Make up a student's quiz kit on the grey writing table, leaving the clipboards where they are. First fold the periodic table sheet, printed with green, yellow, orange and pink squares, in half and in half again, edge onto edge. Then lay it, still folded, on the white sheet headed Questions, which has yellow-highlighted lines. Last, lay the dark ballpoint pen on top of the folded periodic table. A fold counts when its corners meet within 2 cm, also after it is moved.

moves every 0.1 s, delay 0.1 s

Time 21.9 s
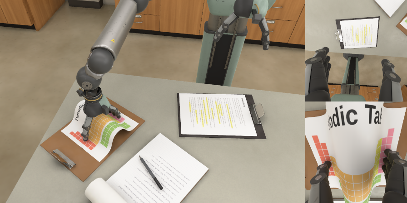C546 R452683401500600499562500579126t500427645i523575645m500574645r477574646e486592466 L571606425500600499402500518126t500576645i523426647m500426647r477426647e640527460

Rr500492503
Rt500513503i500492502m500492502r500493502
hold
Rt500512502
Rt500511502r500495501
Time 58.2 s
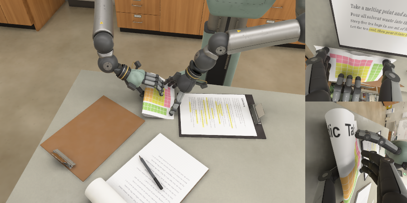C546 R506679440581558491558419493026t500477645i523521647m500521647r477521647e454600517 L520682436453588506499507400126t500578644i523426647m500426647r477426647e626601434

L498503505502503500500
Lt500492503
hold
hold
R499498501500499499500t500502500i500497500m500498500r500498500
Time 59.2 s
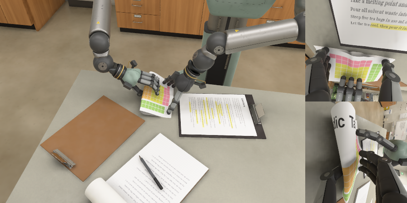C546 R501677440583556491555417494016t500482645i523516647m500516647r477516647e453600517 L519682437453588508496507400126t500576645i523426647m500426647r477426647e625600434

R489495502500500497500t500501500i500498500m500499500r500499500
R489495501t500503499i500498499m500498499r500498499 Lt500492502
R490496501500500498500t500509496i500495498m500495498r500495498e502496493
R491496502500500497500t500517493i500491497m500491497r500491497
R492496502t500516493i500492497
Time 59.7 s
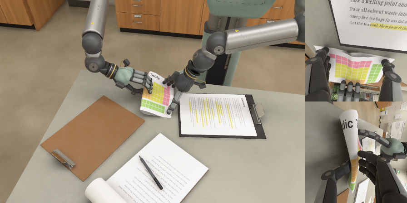C546 R495675441585551491551414494007t500488643i523512645m500512645r477512645e454599515 L519682437453588508496506400126t500575645i523426647m500426647r477426647e625600434

R495498502500500499500t500511496i500494498 L501504503t500493503
R498498501t500505498i500497499m500495499r500497500
R500499501t500501500i500500501m500497500r500500501
Rt500499501i500501501r500501501
Rt500501501i500500501r500500501
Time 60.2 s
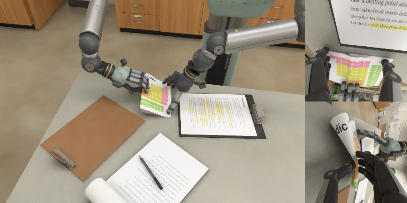C546 R493675441586550491549413494000t500493641i523507645m500511645r477508645e454598514 L519682437453588507496506400126t500575645i523426647m500426647r477426647e625600435

Rt500508497i500496499m500493498r500496499
Rt500513493i500493497m500491496r500492497 Lt500494503
Rt500514493i500492497m500489496r500492497
hold
hold
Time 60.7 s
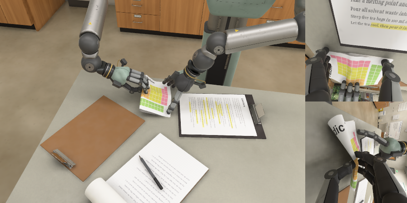C546 R493675441586550491549413494000t500494642i523503644m500511646r477505644e454598514 L519682437453588507496506400126t500575645i523426647m500426647r477426647e625600435

Rm500488496r500495498
Rt500514493i500496499 L502504502
Rm500487496
hold
Rr500495498 Lt500495502
Rt500514492i500497499m500486495 L501503502504501499500
Rr500495498 L501502502506501499500
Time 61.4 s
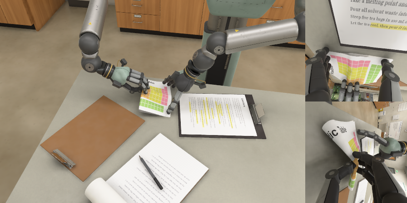C546 R493675441586550491549413494000t500495642i523500643m500512647r477503644e454598514 L519682437453588507495506400126t500575646i523426647m500426647r477426647e625600434

L500501501508499499500
L499501501508496499500
L497503502507494499500t500496501
Rt500515492 L497504503505493499500
L497505503503493499500
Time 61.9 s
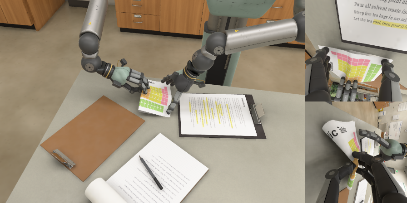C546 R493675441586550491549413494000t500495642i523499643m500512647r477501644e454598514 L518681437453588511500513401126t500575645i523426647m500426647r477426647e624601435

Rm500485495 L498505502502493499500
Rr500496498 L499504502501494500500
Ri500497499 L501504503500497500500
L502504503500499500500t500495502
hold
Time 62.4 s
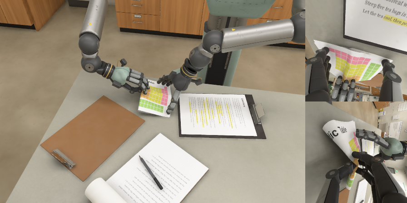C546 R493675441586550491549413494000t500495643i523499643m500512647r477501644e454598514 L516682437453588504511510401126t500576645i523426647m500426647r477426647e623602435

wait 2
Rt500509495i500503500m500489496r500501500
R500499501t500495499i500514502m500500498r500511502
Rt500483502i500519503m500509499r500520503
Rt500480502i500521503m500512499r500520502
Rt500482503i500515502 Lt500494503
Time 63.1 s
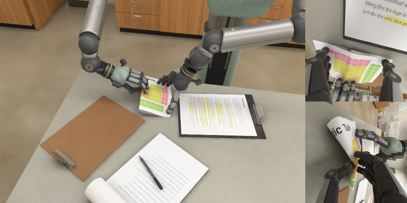C546 R493675441586550491549413494003t500492642i523508645m500513646r477509645e454598514 L516682437453588503510509401126t500576645i523426647m500426647r477426647e623602435

Rt500490501m500506501r500507501
hold
Rt500499500
R501498501
R500498501
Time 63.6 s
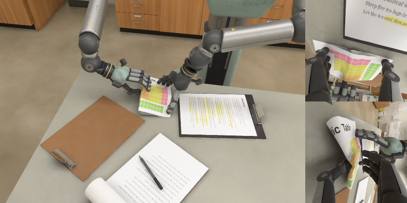C546 R493675441586550491550413494031t500475645i523523647m500524647r477523647e454598514 L516682437453588503511509401126t500576645i523426647m500426647r477426647e623602436

R500498501
R500498501t500499500i500501500m500501500r500501500 Lt500495502
R498497501t500496500i500505500m500504500r500504500
R496496501t500492500i500508500m500507500r500508500
R493494502t500489500i500511500m500510500r500510500
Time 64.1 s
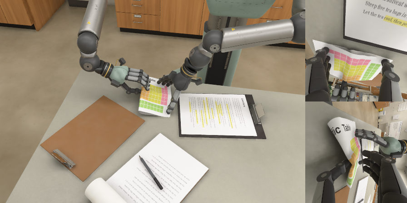C546 R491674441586550491550413494035t500473645i523525647m500525647r477525647e454598514 L516682437453588503511509401126t500575645i523426647m500426647r477426647e623602436

R490493502t500488500i500512500m500511500r500512500
R488491502t500488500i500512500m500512500r500512500
R488491502499499501500t500487500i500512500m500512500r500512500 Lt500495501
R490492502498497502500t500487500i500512500m500513500r500512500
R494494501497495503500t500487500i500512500m500512500r500512500
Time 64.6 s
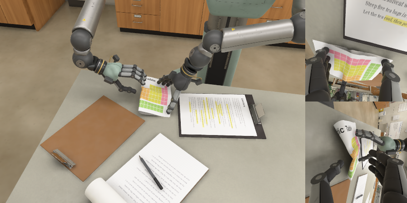C546 R485670442586551491550414496066t500458645i523542647m500541647r477542647e454595512 L516682437453588503511509401126t500576645i523426647m500426647r477426647e623602435

R499496501496492505500t500487500i500512500m500512500r500512500
R502496501495489507500t500487500i500512500m500512500r500512500
R504497500494488508500t500486499i500512499m500512499r500512499
R504498500494488508500t500487499i500512499m500512499r500512499
R504498501494488507500t500487500i500512500m500512500r500512500 Lt500495503
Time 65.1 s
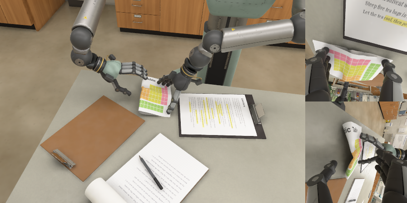C546 R484669442580559501559420513102t500440645i523559647m500559647r477559647e457590506 L516682437453588503511509401126t500576644i523426647m500426647r477426647e623602436

R504497501494488507500t500487500i500512500m500512500r500512500
R504497501494488508500t500488499i500511499m500511499r500511499
R504498501494488508500t500487496i500510496m500510496r500511496
R504498501494488508500t500488494i500511494m500511494r500511494
R504498501494488507500t500487492i500512493m500512493r500511493
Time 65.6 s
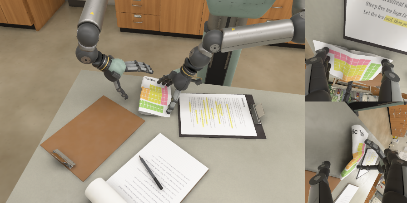C546 R485668442570571510564432535126t500422643i523577645m500577645r477577645e459584501 L516682437453588503511509401126t500576645i523426647m500426647r477426647e623602436

R504498501494488507500t500487491i500512492m500512492r500512492
R504498501494488508500t500488491i500511492m500511492r500511492
R504497500494488508500t500492494
R504497500494488508500 Lt500495501
R504498501494488508500i500502499e504488496
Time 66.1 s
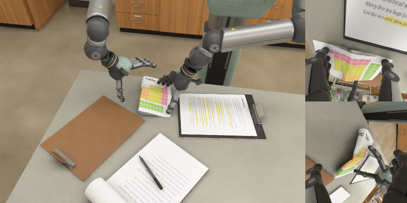C546 R486668442556581516562446557126t500407633i523592635m500592635r477592635e460579500 L516682437453588503511509401126t500575645i523426647m500426647r477426647e623602436

R504498502494488507500
R504497501494488507500
R504498501494489508500
R504498501494489508500 Lt500495502
R504498502494488507500
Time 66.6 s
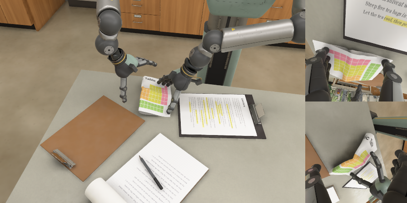C546 R488667442540590517554462575126t500406632i523593634m500593634r477593634e461573500 L516682437453588503511509401126t500576644i523426647m500426647r477426647e623602436

R504499501494488507500
R505500501494488508500
R508501500494488508500
R511504500494488507500 Lt500495503
R512506500494488507500e501504496
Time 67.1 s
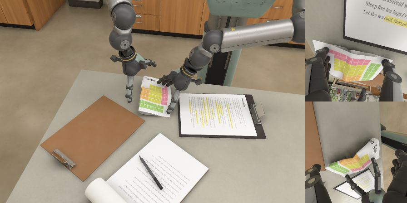C546 R490668442523596514539478589126t500406632i523593634m500593634r477593634e461570501 L516682437453588503511509401126t500576644i523426647m500426647r477426647e623602436

R512506500494488507500e500505497
R512507500494489507500
R512507499494489507500
R512507499494489507500
R511506500494489507500
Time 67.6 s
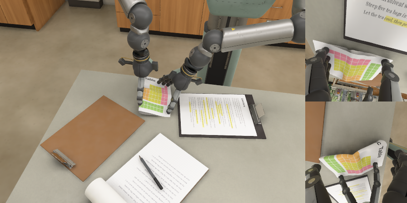C546 R495672441508600506521492598126t500406632i523593634m500593634r477593634e462571499 L516682437453588503511509401126t500575645i523426647m500426647r477426647e623602436

R509505500495491506500
R506503500497494503500 Lt500496501
R504501501499497502500
hold
hold
